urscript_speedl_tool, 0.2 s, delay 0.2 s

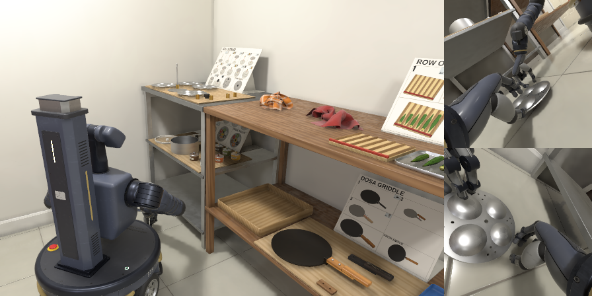R -447 1152 1749, 1 100 -7, -1 7 100, 23, tips 15 27 125, 23 66 125, 6 65 125, -10 40 66, -21 39 60. L -615 1117 1764, 62 78 1, -78 62 -1, 32, tips 15 -23 124, 24 -70 126, 6 -70 126, -10 -40 66, -22 -39 60. Base. Camera 1168, 1 33 95, 100 -2 0

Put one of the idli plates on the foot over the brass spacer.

speedl(in_tool([0.000, 0.002, -0.001, -0.01, 0.02, -0.01]), a=5) # right
rq_move(190) # right
set_thumb([0.000, 0.000, 0.000]) # right
set_index([0.000, 0.000, 0.000]) # right
set_middle([0.000, 0.000, 0.000]) # right
set_ring([0.000, 0.000, 0.000]) # right
set_little([0.000, 0.000, 0.000]) # right
speedl(in_tool([-0.001, -0.047, -0.027, -0.28, 0.00, -0.01]), a=5) # left
rq_move(211) # left
set_thumb([-0.001, -0.005, -0.001]) # left
set_index([0.000, 0.000, 0.000]) # left
set_middle([0.000, 0.000, 0.000]) # left
set_ring([0.000, 0.000, 0.000]) # left
set_little([0.000, 0.000, 0.000]) # left
set_base([0.000, 0.000, 0.00])
